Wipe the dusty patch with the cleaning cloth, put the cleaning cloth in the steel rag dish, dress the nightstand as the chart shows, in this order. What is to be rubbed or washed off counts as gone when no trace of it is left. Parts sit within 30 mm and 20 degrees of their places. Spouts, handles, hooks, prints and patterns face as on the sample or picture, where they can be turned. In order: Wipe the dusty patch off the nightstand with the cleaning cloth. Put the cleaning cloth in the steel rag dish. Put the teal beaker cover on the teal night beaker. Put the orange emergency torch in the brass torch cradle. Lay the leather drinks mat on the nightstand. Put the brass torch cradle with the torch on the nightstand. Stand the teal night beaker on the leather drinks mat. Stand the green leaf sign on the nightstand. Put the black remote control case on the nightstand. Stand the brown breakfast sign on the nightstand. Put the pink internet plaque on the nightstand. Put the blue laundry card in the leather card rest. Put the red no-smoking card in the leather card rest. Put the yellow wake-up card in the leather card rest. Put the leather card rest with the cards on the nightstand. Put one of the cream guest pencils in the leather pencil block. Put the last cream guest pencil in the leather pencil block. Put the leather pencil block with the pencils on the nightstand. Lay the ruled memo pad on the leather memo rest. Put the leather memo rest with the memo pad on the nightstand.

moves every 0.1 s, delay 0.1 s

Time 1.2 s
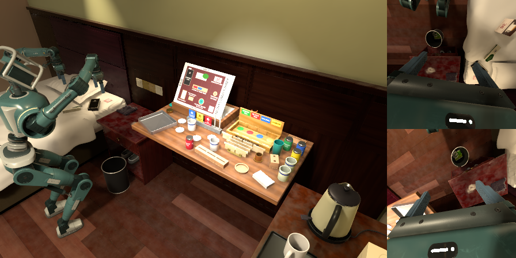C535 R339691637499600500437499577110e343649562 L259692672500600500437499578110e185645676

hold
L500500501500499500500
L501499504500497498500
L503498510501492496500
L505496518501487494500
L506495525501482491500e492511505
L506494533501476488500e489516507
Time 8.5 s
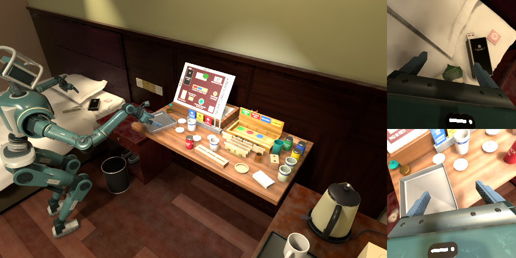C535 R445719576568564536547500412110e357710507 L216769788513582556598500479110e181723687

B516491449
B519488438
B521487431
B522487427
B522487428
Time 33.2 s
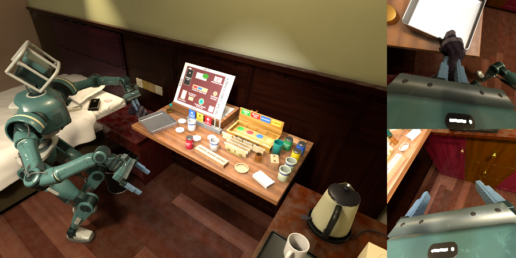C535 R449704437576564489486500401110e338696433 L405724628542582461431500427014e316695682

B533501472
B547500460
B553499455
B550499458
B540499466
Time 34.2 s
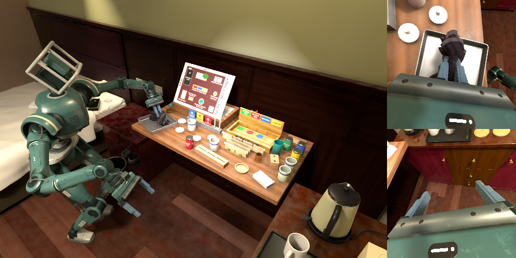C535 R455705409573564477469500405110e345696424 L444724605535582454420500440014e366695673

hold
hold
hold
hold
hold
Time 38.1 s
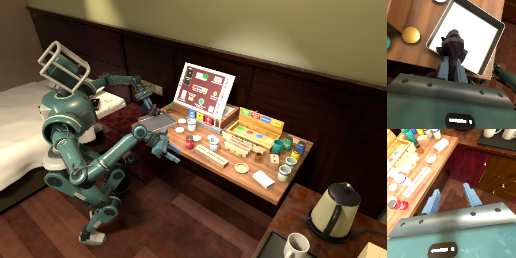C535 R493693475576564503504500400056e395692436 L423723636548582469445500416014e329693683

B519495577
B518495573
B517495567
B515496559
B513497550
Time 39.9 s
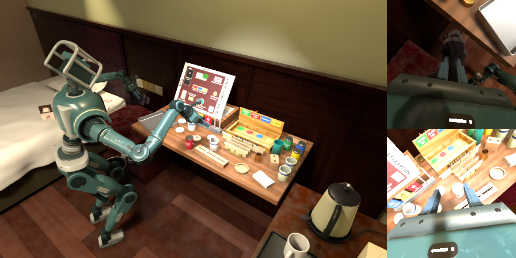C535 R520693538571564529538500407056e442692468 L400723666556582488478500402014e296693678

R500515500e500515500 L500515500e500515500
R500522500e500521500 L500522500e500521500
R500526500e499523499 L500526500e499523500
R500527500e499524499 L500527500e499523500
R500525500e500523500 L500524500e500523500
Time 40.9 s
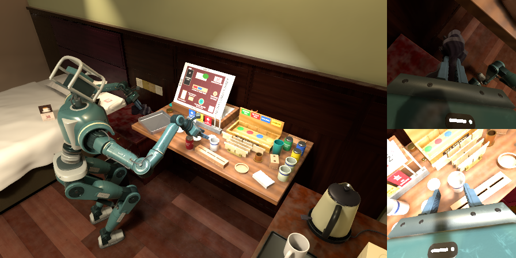C535 R520717538571564529538500407056e441715468 L400747666556582488478500402014e296716678

hold
hold
hold
L500501501
hold
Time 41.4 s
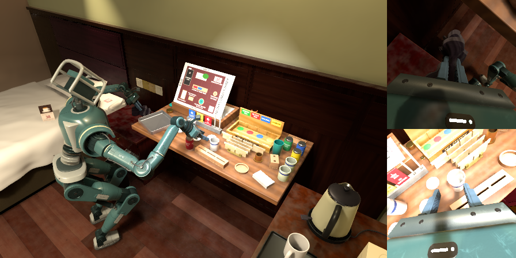C535 R520717538571564529538500407056e442717469 L400747666556582488478500402014e296718678

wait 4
L498505504500498500500
L497512509500496500500
L493522517500492500500
L491531524500489500500
L488539529500487500500
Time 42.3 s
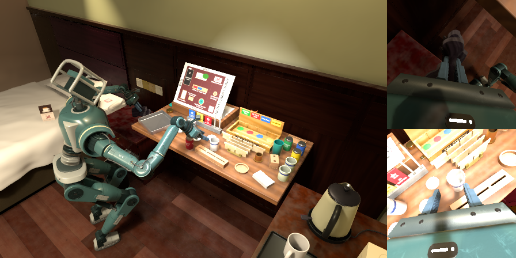C535 R520717538571564529538500407056e442717468 L398756673557582493487500401014e292717677

L487543532500486500500
L486544533500486500500
L485544534500486500500
L486544533501486500500
L486544533501485500500
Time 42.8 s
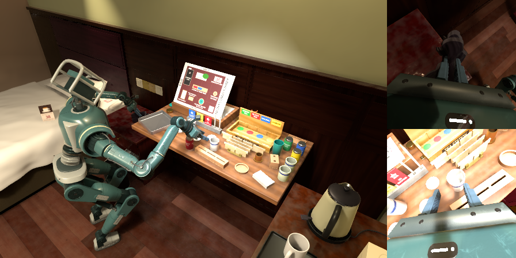C535 R520717538571564529538500407056e442717468 L391779690557582506511500401014e287718675

L486544533500485500500
L486543533500486500500
L487540531500487500500
L488536527500488500500
L491526520500491501500
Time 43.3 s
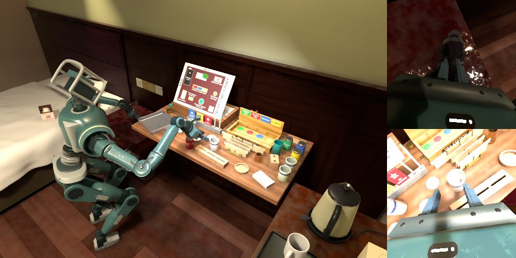C535 R520717538571564529538500407056e442717468 L384799705555582518532500405014e289726674

L494516512501494501500
L498507506
L499502502500498500500
hold
hold
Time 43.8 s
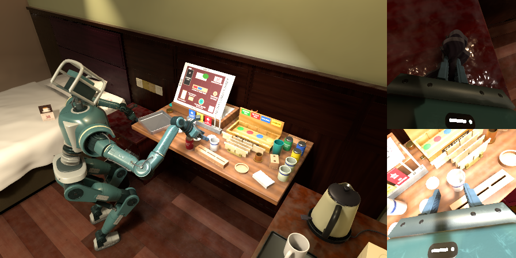C535 R520717538571564529538500407056e442717468 L382805710553582522538500408014e290728674

hold
hold
hold
L500500501
hold
L501500501
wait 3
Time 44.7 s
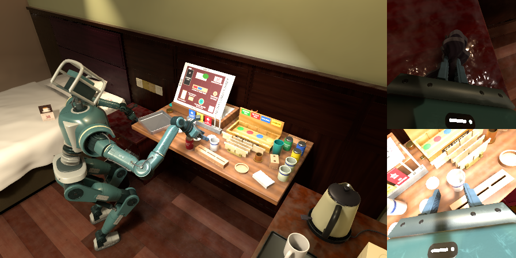C535 R520717538571564529538500407056e442717468 L383805710553582522538500408014e290728674

hold
L501502496
L503504491
L505505489
L504505490
L503504494
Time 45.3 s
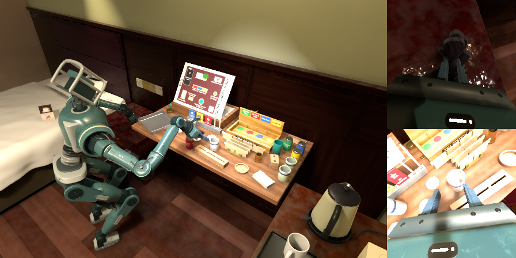C535 R520717538571564529538500407056e442717468 L384807706553582522538500408014e290730673

L501502498
hold
hold
L498505503
L497511505
L497517507
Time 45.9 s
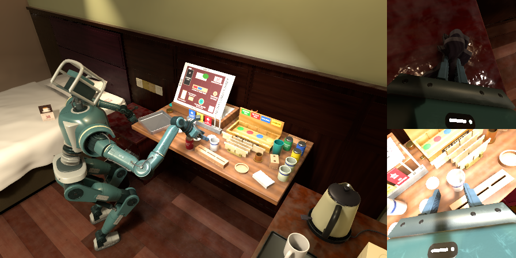C535 R520717538571564529538500407056e442717468 L384810707553582522538500408014e291731673

L496519510
L494518514
L490520518e508504501
L485521526
L479521533
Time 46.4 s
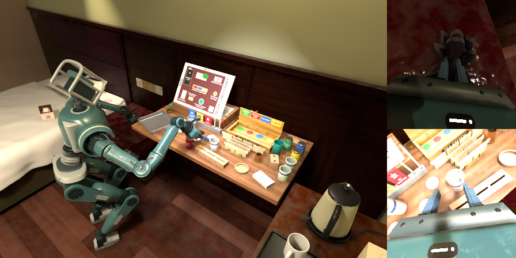C535 R520717538571564529538500407056e442717468 L382812717556580523538500408014e293732673

L477521536
L477521537
L477521538
L477521537
L478521531
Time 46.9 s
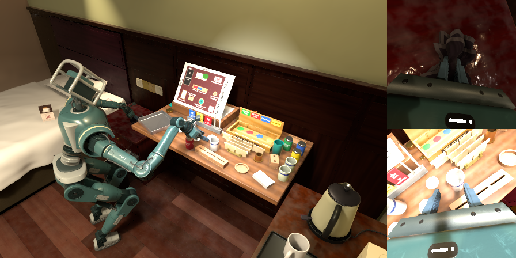C535 R520717538571564529538500407056e442717468 L374812736556580523539500408014e298736673

L477521525
L472521513
L468521501
L472521490
L483521480
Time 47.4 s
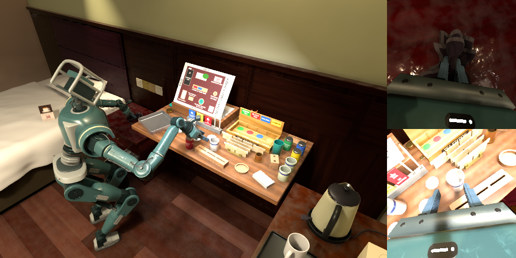C535 R520717538571564529538500407056e442717468 L362812743556579525539501408014e296736673

L497521469
L507521459
L513521453
L515521451
L516520451
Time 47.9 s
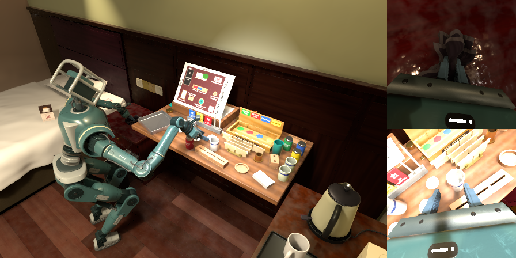C535 R520717538571564529538500407056e442717468 L367812725555580526540502408014e287728673

L515520451
L514520452
L512520453
L505520460
L495520468
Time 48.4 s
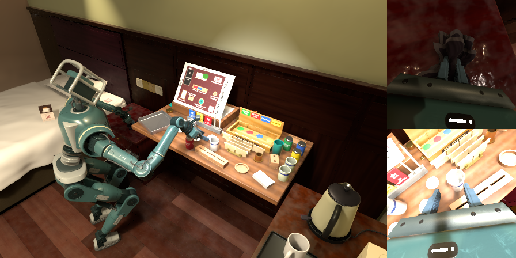C535 R520717538571564529538500407056e442717468 L374812708555580525539502408014e285726673

L481520478
L470520487
L467520502
L469520514
L473520525
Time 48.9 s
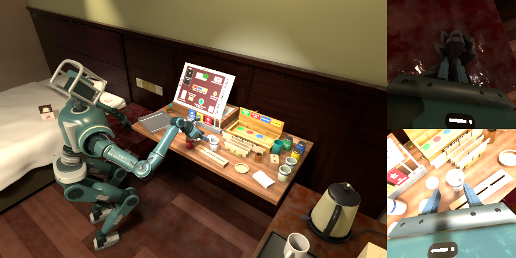C535 R520717538571564529538500407056e442717468 L365812706556579523538500408014e281720672

L476520531
L477520535
L477520536
L477520536
L478520536
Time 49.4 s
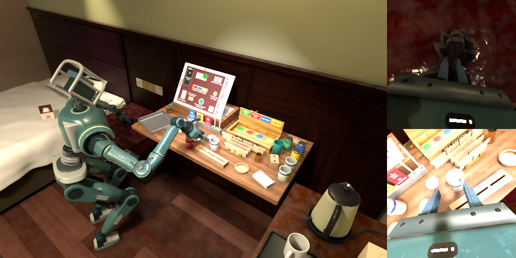C535 R520717538571564529538500407056e442717468 L355812727555580523539500408014e282722672

L479518533
L482513528
L485501523
L488485519
L491469519
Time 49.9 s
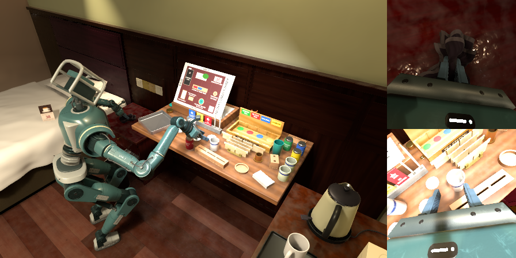C535 R520717538571564529538500407056e442717469 L348810739553582522538500408014e285726673

L494458519
L495465515
L496477509
L498489505
L499496502
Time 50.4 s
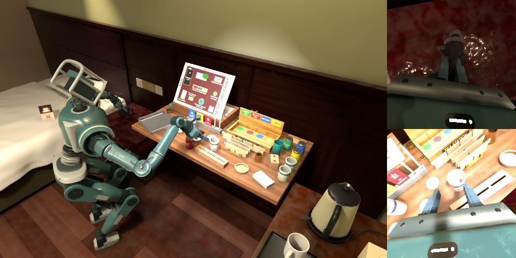C535 R520717538571564529538500407056e442717469 L345794746553582522538500408014e283719674

hold
hold
hold
L500500500500500500500
hold
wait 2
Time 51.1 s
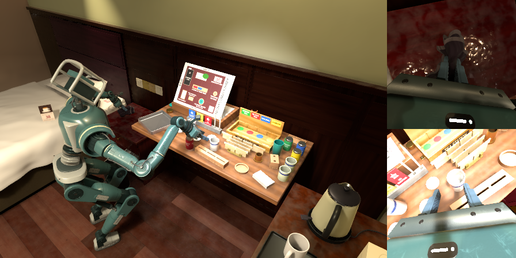C535 R520717538571564529538500407056e442717468 L346794746553582522538500408014e283719674

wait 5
L503497496500501500500
L506491492500502500500
L512482484500504500500
L517474476500506500500
L522469469500508500500
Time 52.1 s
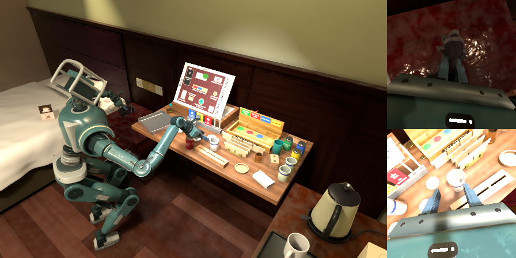C535 R520717538571564529538500407056e442717468 L350787739554582519532500405014e280713673

L525465467500509500500
L526464466499510499500
L525464465499510499500
L525465465499511500500
L526464466500511500500
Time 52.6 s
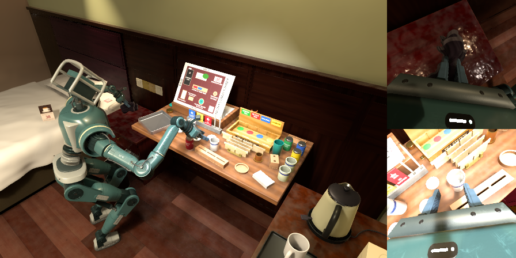C535 R520717538571564529538500407056e442717468 L363769721556582509516500401014e276702672

L525464466500510500500
L525464465500510500500
L525464465499510500500
L526465465499511499500
L525465465500511499500
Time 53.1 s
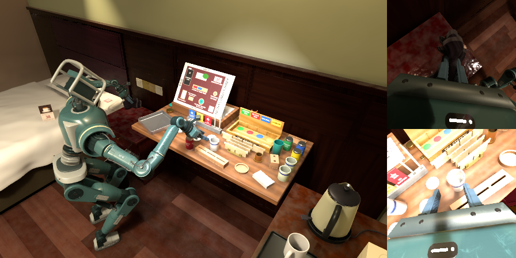C535 R520717538571564529538500407056e442717468 L378748701557582498497500400014e277703672

L525464464500511500500
L525464465499510500500
L526465465499511500500
L527468463500511500500
L528472460500512500500
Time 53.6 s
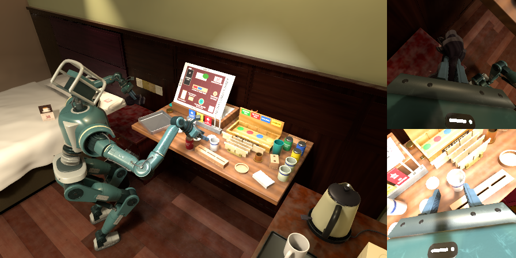C535 R520717538571564529538500407056e442717468 L391730682556582488479500402014e291715677

L529479458500512500500
L531485456500513500500
L532491455500514500500
L532496453499514500500
L532499453499514499500
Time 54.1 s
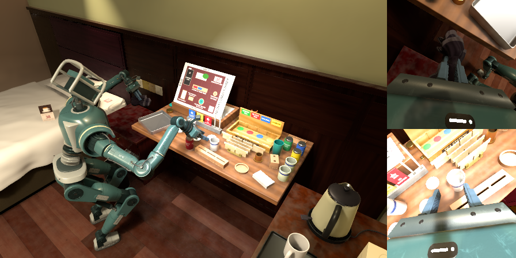C535 R520717538571564529538500407056e442717468 L406724661552582477459500409014e316722680

L531500454500514499500
L531500454500514500500
L531500454500513500500
L531500454499513500500
L531500454500513499500
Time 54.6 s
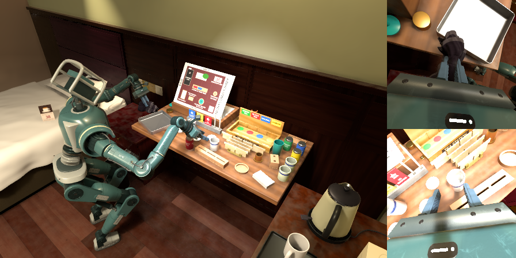C535 R520717538571564529538500407056e442717468 L422724637545582465439500421014e340723675

L531500455500513499500
L531499455500513499500
L528500458500513500500
L525500463500511500500
L518500474500508500500
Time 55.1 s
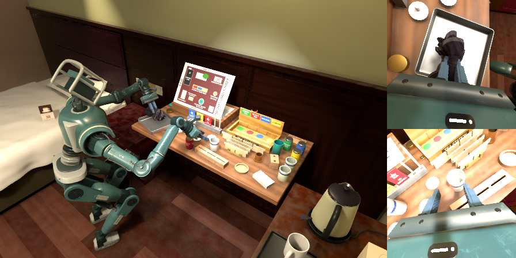C535 R520717538571564529538500407056e442717468 L439724613536582456423500437014e361721664

L511500484499505499500
L504499493499503499500
L501500497
hold
hold
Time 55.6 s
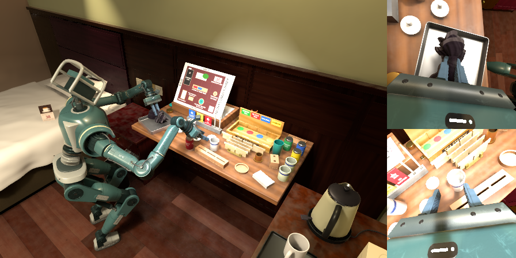C535 R520717538571564529538500407056e442717468 L441724610535582454421500439014e364720661

hold
hold
L500500500500502500500
hold
hold
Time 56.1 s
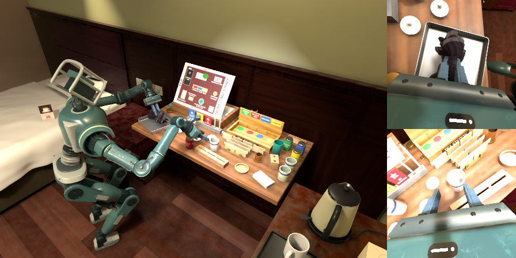C535 R520717538571564529538500407056e442717468 L441724610535582454420500440014e365720661

hold
hold
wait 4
L496503498
L492507496e496509501
L489515495e493515501
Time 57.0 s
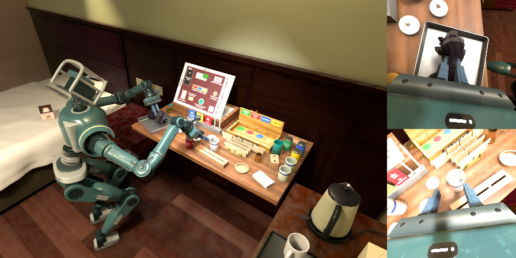C535 R520717538571564529538500407056e442717468 L439726609535582454420500440014e364722662

L490522495
L494524497
L497524499501502501500
L499518500
L500513500
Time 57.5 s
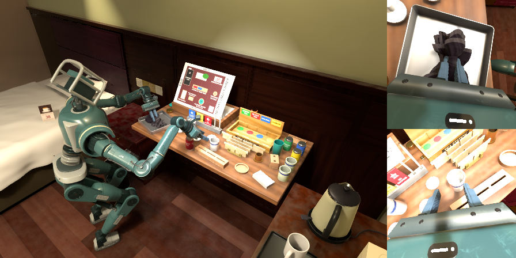C535 R520717538571564529538500407056e442717468 L436735608535582454420500441014e360728662

L500511501
hold
hold
hold
L500510500501499502540
L500510500501499502540
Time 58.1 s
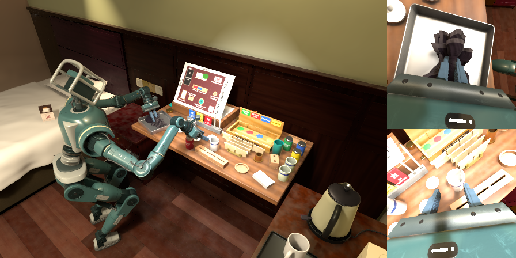C535 R520717538571564529538500407056e442717468 L436736608535581454420501440022e359729662

L501509501501500501540
L501509501500500501540
L501508501500500502535
hold
hold
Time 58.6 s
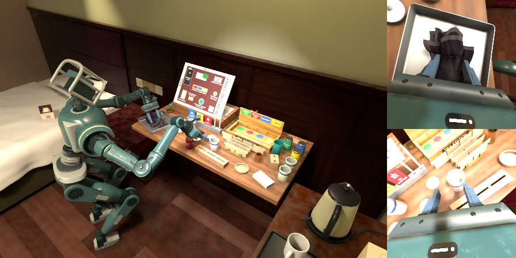C535 R520717538571564529538500407056e442717468 L436736607536581454420501441067e359729663

hold
L500507502
L500502503
L499496504
L497483506
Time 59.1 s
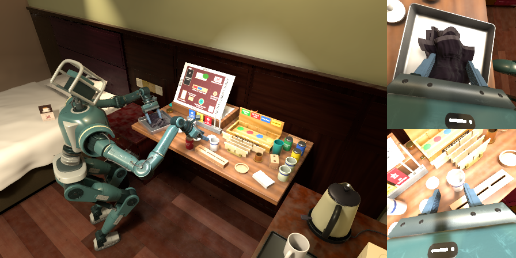C535 R520717538571564529538500407056e442717468 L436736608535582454419501441075e359728663

L495472507
L495471506
L497478505500499500500
L500488507500498501500
L503495511501496501460
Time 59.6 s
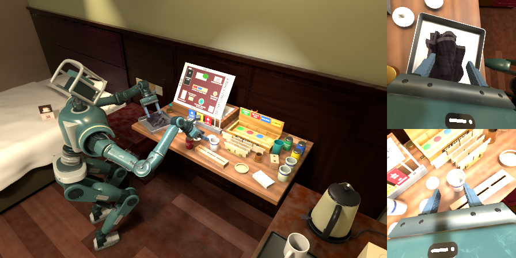C535 R520717538571564529538500407056e442717468 L434724611534582455420500439075e361722664

L508499520501493501460
L512501530501489502460
L515501539502485503468
L517501545502483503500
L518501548502482503500
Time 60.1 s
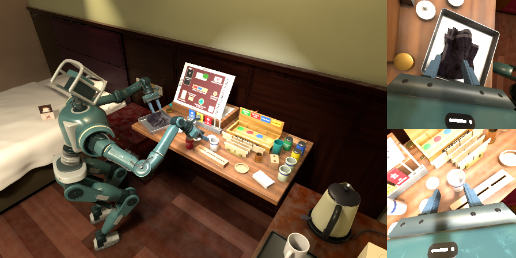C535 R520717538571564529538500407056e442717468 L441724628540585465435499424036e359718666

L519501548502482504500
L519500548503482504500
L518501548503482503500
L517501548503482503500
L517500548503482503500
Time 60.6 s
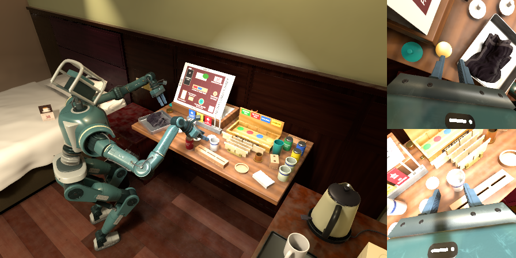C535 R520717538571564529538500407056e442717468 L449724651543588480461498408031e361711666

L516500543502484503500
L514501538502486503500
L510500527502489502500
L507500517502493501500
L503500507
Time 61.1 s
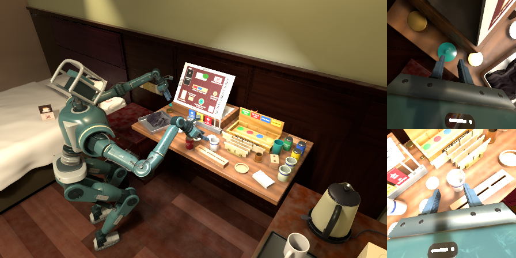C535 R520717538571564529538500407056e442717468 L457724671541591494485500401031e366704662

L501500502
hold
hold
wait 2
L504503501
L509507501
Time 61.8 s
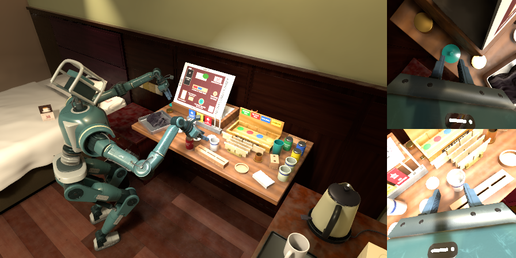C535 R520717538571564529538500407056e442717468 L457725672541591494486500401031e367704662

L512514501
L513520501
L510525501
L507524499500499499500
L504520499
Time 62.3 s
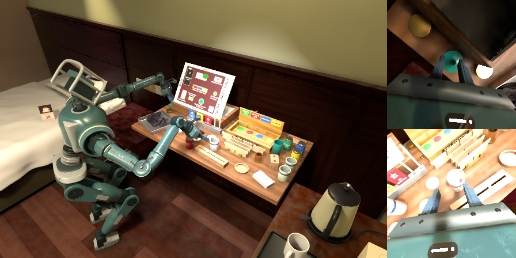C535 R520717538571564529538500407056e442717468 L463735672542591495486500401031e370707658

L502514500
hold
L501511500500500501469
hold
L501511502
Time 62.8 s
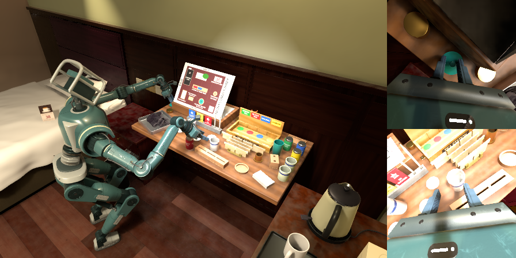C535 R520717538571564529538500407056e442717468 L463736671543590494486500401020e370708659

hold
hold
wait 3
R501497501 L500507502
R501491501 L500499502
R501481501 L500487501500500501500
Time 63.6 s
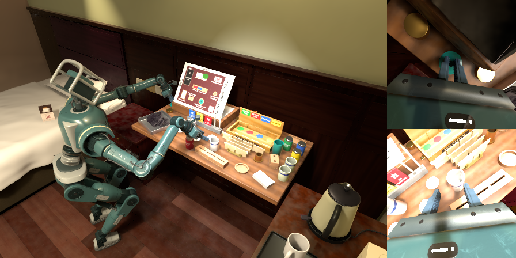C535 R520715538571564529538500407056e442716469 L464735672542590494486500401012e370707658

R500473500 L500473500
R499468499 L496469500500498499500
R499470499 L490475503500496499500
R500478500 L480482508500492500500e484504515
R500486500 L472486511500488500500
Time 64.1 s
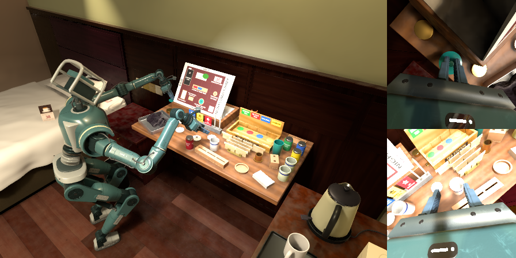C535 R520702538571564529538500408056e445712474 L461724673543590496490500400012e368702661

R500494500 L464489515500484500500
L459489517499482500500
L457489517499482501500
L457490517499482501500
L457489517500481501500
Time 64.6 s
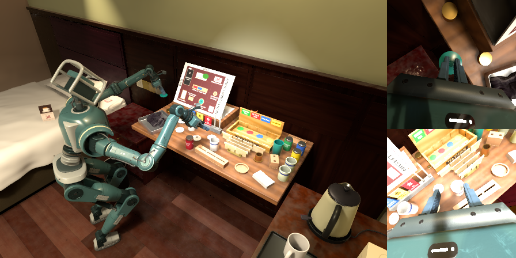C535 R520699538571564529538500408056e446711475 L438717682542590510524500403012e351706673

L457489517500481501500
L460490516500483501500
L465491514499485501500
L474493510499489501500e481492507
L484496506500493501500e486492505
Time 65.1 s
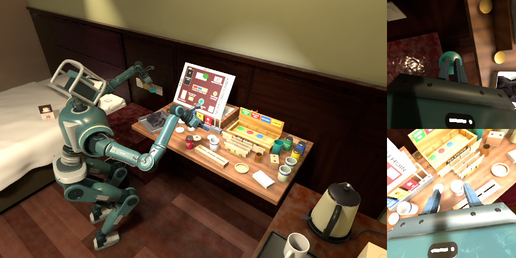C535 R520699538571564529538500408056e446711475 L419712689537591521551500414012e337705678

L493498503
hold
hold
hold
R500499500
R500495500e500496500 L500496500e499496500
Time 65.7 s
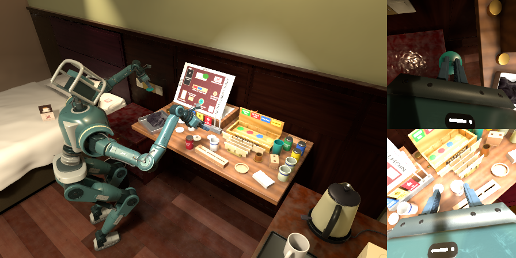C535 R520699538571564529538500408056e446711475 L417712690535591523553501415012e336704679

R500489500e500489500 L500489500e499488501
R500481500e500482500 L500480500e499481500
R500475500e501479502 L500475500e502478500
R500475500e501478502 L500475500e502479500
R500477500e500478500 L500477500e500478500
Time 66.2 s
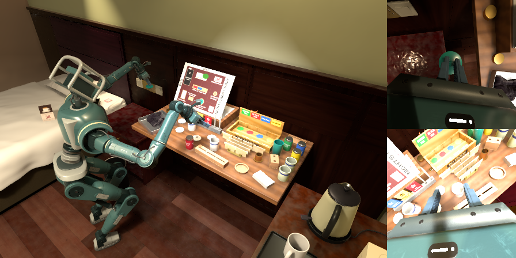C535 R520690538571564529538500408056e446702476 L417703690535591523553500415012e336695679

R500479500e499479498 L500480500e499479500
R500481500e499481499 L500481500e499481500
R500480500e500480499 L500480500e500479501
R500482500e500482499 L500482500e500481501
R500484499e500485499 L500484500e500484501
